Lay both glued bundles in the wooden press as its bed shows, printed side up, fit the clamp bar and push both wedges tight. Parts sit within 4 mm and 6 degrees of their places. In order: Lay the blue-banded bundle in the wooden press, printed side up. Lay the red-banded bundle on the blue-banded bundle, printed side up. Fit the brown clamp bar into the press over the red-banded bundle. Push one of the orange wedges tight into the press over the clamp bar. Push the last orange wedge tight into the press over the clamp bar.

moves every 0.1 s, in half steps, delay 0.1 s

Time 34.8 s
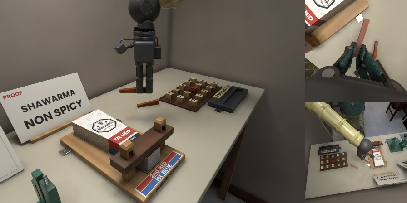C527 R495558387500600500498500600011e603451405

R527490378500526500500e491450449
R528498377499526498500
R527500375497526500500
R527500375497528500500e480456435
R528500377500526500500e477460432
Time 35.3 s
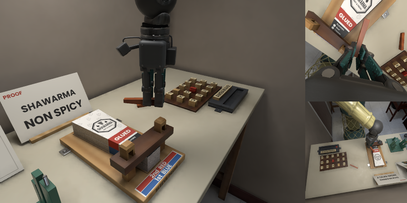C527 R502554354500600501521500598011e600436389

R528500377500524500500e476462427
R527504378499522498500e478466423
R526510381497516500500e474476424
R522520392498510501500e473484430
R510536431500506500500e469504453
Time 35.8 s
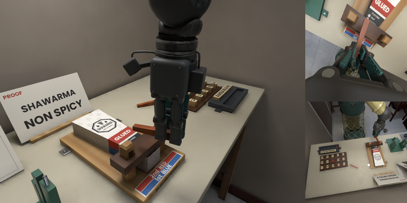C527 R510555320500600501542499591011e594426368

R495548471e466522479
R486540498e475524497
R488522507e487514503
R494506505498500501500e497506502
hold
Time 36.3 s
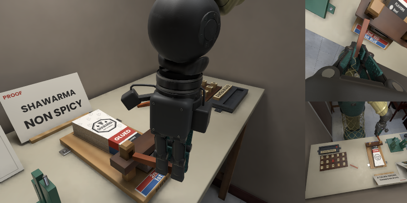C527 R509564312500600501544499590011e587429361

R501500502
hold
R500500500
hold
hold
hold
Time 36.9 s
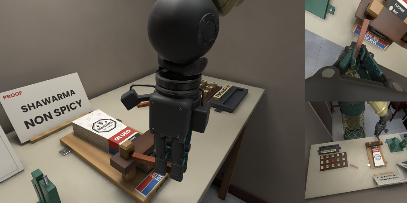C527 R509564312500600500544500590011e587429361

R497502502
R492502503
R491502505
R492502506
R496500508
R502500509
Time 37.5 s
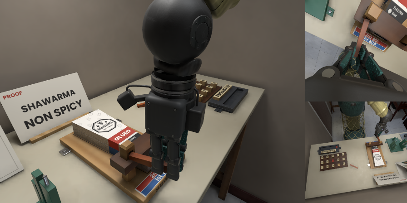C527 R507565313500600500544500590011e586430362

R499500506500502500500
R496500501500508500500
R490500497502514499500
R489500496503516500500
R490500497501516502500e495500491
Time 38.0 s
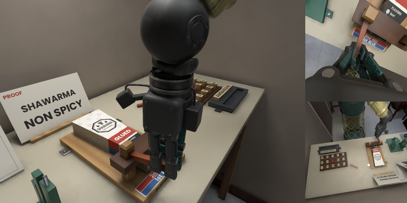C527 R506565314500600500548500588011e586430361

R490500497498512501500e496504498
R489500499500512500500e494502492
R489500499500512500500e494500489
R489500499500510500500
R490500500500508500500
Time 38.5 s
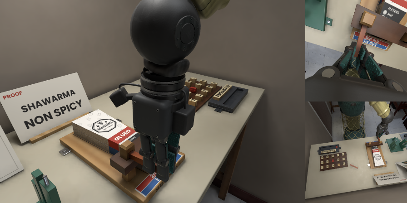C527 R503565313500600500558500581011e584431358

R490500503
R491500505
R492500506
R492500506
R491500507
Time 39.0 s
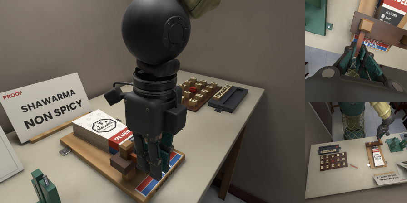C527 R501565314500600500561500579011e583431358

R487500510
R486502511
R486502511
R486500511
R486500511
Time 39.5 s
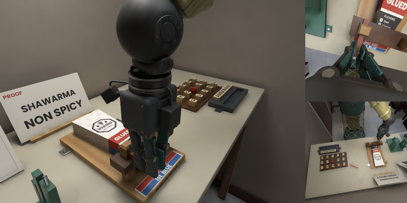C527 R499565315500600500561500579011e582433358

R486502511
R486502511
R487500510
R489500509
hold
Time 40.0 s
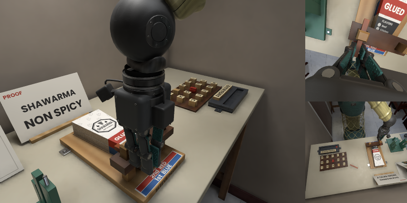C527 R497565317500600500561500579011e582434359

hold
hold
R498500501501500502513
R500500500501500502519
hold
hold
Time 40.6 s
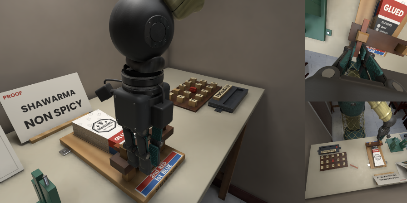C527 R496565317500600500561500579023e582434359

hold
R502498499
R502484499e507496509
R504466502
R508440514
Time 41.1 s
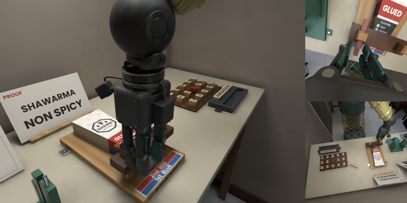C527 R497563317500600501561500579030e582433359

R510422530
R511426563500494500500e553476552
R512444597499486498510
R511470618499476498500
R508488625500470500500e541522589
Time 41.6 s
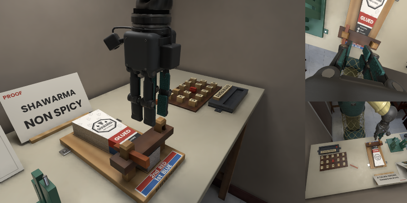C527 R500545334499600500555500583039e595427370

R507498626500464500500e540532591
R508500628502462499500e539536586
R506502629502460499500
R507500626500460500500
R507500626500460500500e540542568
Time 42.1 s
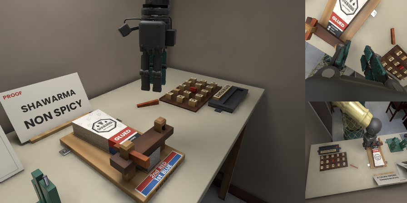C527 R502545369500600500523500597040e606435395

R507500626503460500500e537544565
R505502628503460500500e535544559
R507506624500460500500e530544552
R507526614500462500500e521550547
R506550602503466500500e512556541
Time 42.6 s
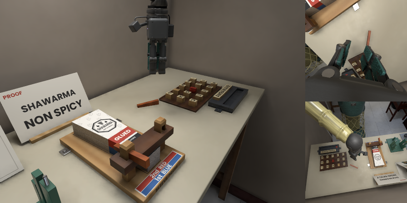C527 R504546404500600499485501599040e617448412

R503578576503474500500e499558534
R500594546501482502500e488556524
R499592521501488502500e484548515
R501580504e483538508
R500554497e488524504
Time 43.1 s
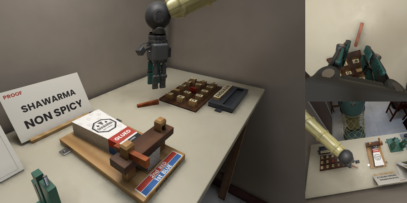C527 R505568420500600499466501594040e616463421

R499528496e491514502
R499510498
hold
R500500500
hold
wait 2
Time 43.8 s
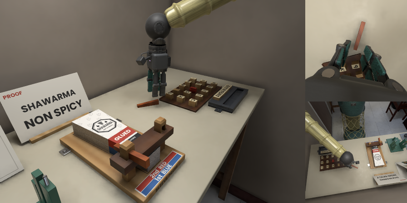C527 R505574420500600500466500594040e614467422

R502514499502500499487
R503532498
R500546497
R502550499
R502536499e495524506
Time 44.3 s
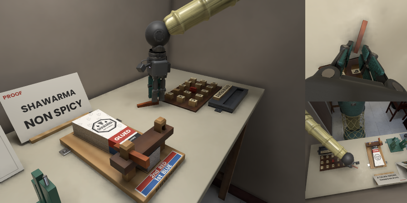C527 R505582419500600501466500594027e612469421

R499516498e499516506
R499512498e500510503
R500510500497500500473e500506503
hold
hold
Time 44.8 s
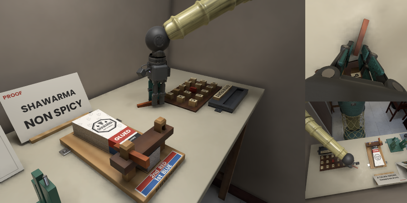C527 R505585420500600501466499594018e611472422

hold
hold
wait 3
R500492497
R500472497
R500434497
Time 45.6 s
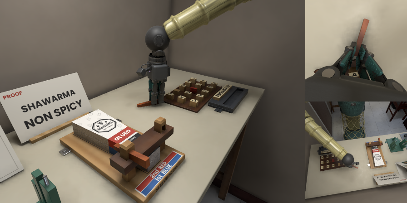C527 R505584419500600500466500594011e612471422

R501402492500502500500e525452493
R504388476500510500500e526442488
R511396456500518500500e522434480
R515418425500530497500e516430472
R522444394500542497500e506430462
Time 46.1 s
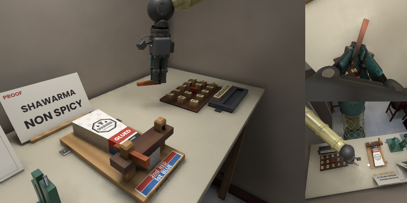C527 R507558412499600500476500597011e618457419

R527470378499550498500e497432454
R528490372499554498500e491436449
R529500371499558498500e482436441
R528502370499558498500e477438434
R528500367499558498500e474440427
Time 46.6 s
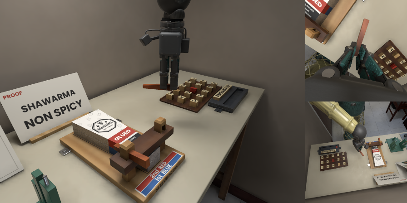C527 R514552379500600500525499597011e617439406

R530500368500558500500e473440420
R530500368500556500500
R528502370497552500500
R526508374497540500500e471458411
R525518385499528498500e468472416
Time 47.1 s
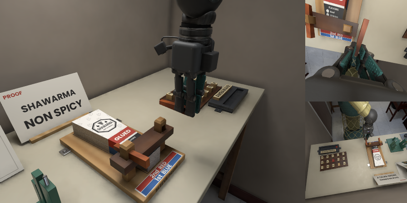C527 R522553343500600500570499572011e609421382

R513536419499516498500e462494441
R500550457499508498500e458514469
R490544490e468520492
R488526504498500501500e481516502
R492508503
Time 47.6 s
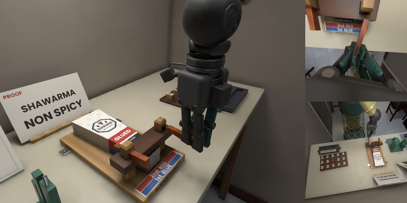C527 R523563329502600500577499564011e599420368

hold
hold
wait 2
R500500500
hold
hold
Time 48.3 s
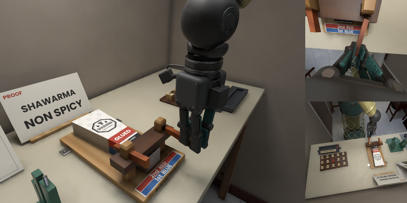C527 R522563329501600500577499564011e599421368

R498500501
R496502505
R493504508
R492504506
R492502503
R492500499
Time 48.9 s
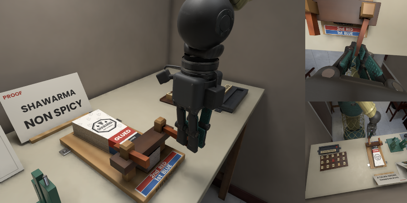C527 R521564330501600500577499564011e598422369

R492500496
R496500501501494502500
R499500506501488502500
R502498509500486500500
R500498510500486500500
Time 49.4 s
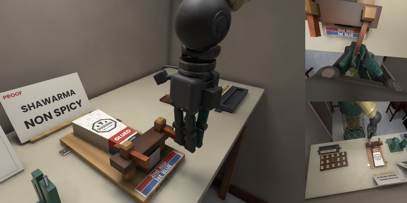C527 R520564331501600500575499567011e597423369

R500500510500486500500
R500500510500488500500
R499500511500488500500e506510524
R499500511500490500500
R499500511500490500500
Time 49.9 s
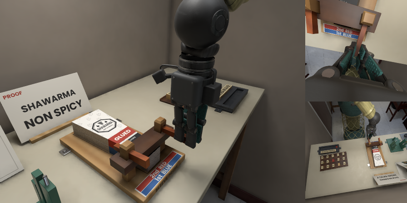C527 R520564334501600500566499575011e599425374

R496500508500492500500
R493500508
R492500506
R492500506
R492500506
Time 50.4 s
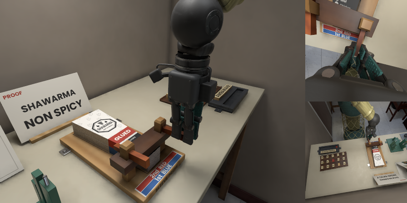C527 R519564337501600500562499579011e599426376

R491500507
R487500510
R484500512
R484502512
R484502512
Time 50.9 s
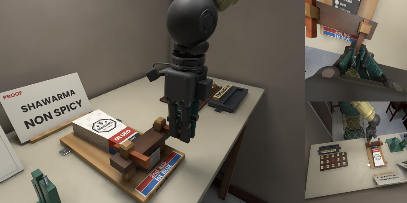C527 R517564338502600500562499579011e598428377

R486502511
R486502511
R484502512
R486500511
hold
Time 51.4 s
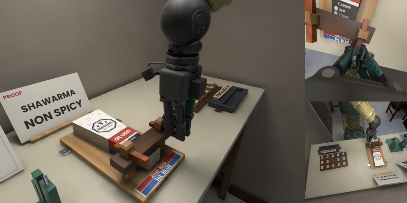C527 R515564340502600500562499579011e597429378

hold
hold
R497500502501500502513
R500500500501500502519
hold
hold
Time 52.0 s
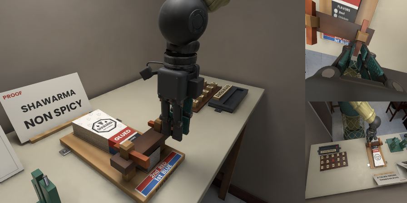C527 R514564340501600500562499579029e597429378

hold
R500498500
R502486499e509496505
R505470496e518490507
R508446494e530476502
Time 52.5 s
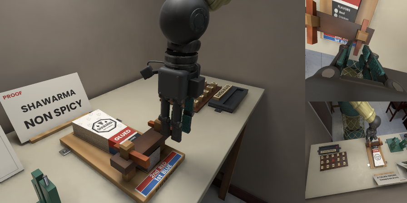C527 R514563340501600500562499579030e598428378

R507426489500500500540e537466499
R498414478500500500540e534466491
R489416466500500500540e522470483
R478436459500500500540e504482476
R474458460500500500525
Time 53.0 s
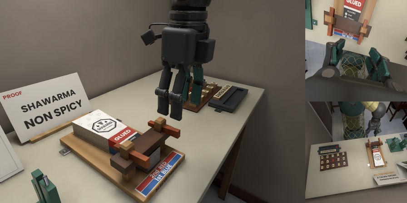C527 R515543335500600500562500579075e606420376

R480476470
R489488483
R495494494
hold
hold
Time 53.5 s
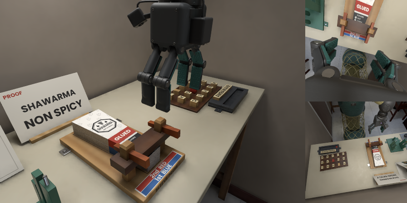C527 R510536328500600500562500579100e605418371

hold
hold
hold
hold
hold
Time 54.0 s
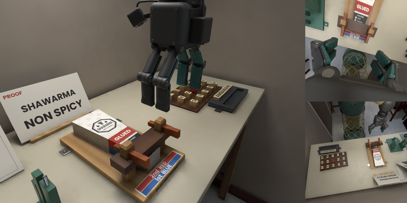C527 R510536328500600500562500579100e605419371

hold
hold
hold
hold
hold
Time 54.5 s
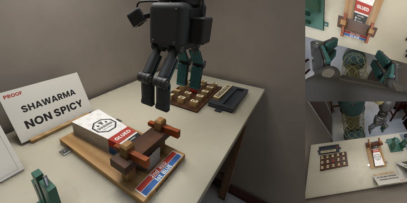C527 R510536328500600500562500579100e605419372

done
